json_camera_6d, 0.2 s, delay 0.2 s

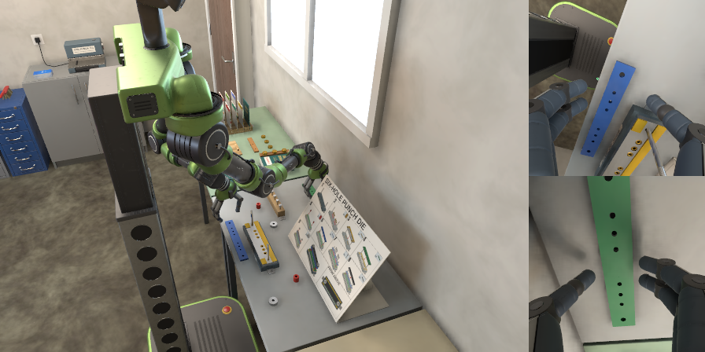R 231 73 1767, 2 82 57, -95 20 -24, 50, tips 0 -34 146, 12 33 147, -12 33 147. L -144 150 1611, 2 82 58, 82 -35 46, 68, tips 0 43 145, 12 -42 146, -12 -42 146. Base. Camera 1935, -2 -82 -57
{"right": {"position": [0.231, 0.073, 1.767], "rotation": [0.313, 0.538, -0.783, -0.950, 0.197, -0.244], "gripper": 0.050, "thumb": [0.000, -0.034, 0.146], "index": [0.012, 0.033, 0.147], "middle": [-0.012, 0.033, 0.147]}, "left": {"position": [-0.144, 0.150, 1.611], "rotation": [-0.577, -0.459, 0.676, 0.816, -0.347, 0.461], "gripper": 0.068, "thumb": [0.000, 0.043, 0.145], "index": [0.012, -0.042, 0.146], "middle": [-0.012, -0.042, 0.146]}, "base": [0.000, 0.000, 0.000]}

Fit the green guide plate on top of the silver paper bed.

{"right": {"position": [0.230, 0.087, 1.778], "rotation": [0.313, 0.538, -0.783, -0.950, 0.197, -0.244], "gripper": 0.045, "thumb": [0.000, -0.032, 0.145], "index": [0.012, 0.031, 0.147], "middle": [-0.012, 0.031, 0.147]}, "left": {"position": [-0.144, 0.150, 1.611], "rotation": [-0.577, -0.459, 0.676, 0.816, -0.348, 0.461], "gripper": 0.069, "thumb": [0.000, 0.043, 0.145], "index": [0.012, -0.042, 0.146], "middle": [-0.012, -0.042, 0.146]}, "base": [0.000, 0.000, 0.000]}
